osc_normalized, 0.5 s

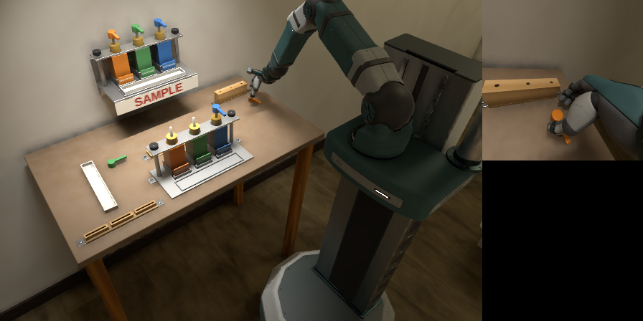R -85 -664 881, 29 -26 -92, -67 -74 0, 49, tips 15 15 124, 21 79 125, 4 79 125. Base. Camera 778 362 1720, -46 -58 -67, -79 61 2

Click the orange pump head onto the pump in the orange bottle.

[0.001, -0.007, -0.108, 0.000, 0.000, 0.000, 0.21, 0.000, 0.035, -0.001, 0.000, -0.034, 0.003, 0.000, -0.038, 0.003, 0.000, 0.000, 0.000]
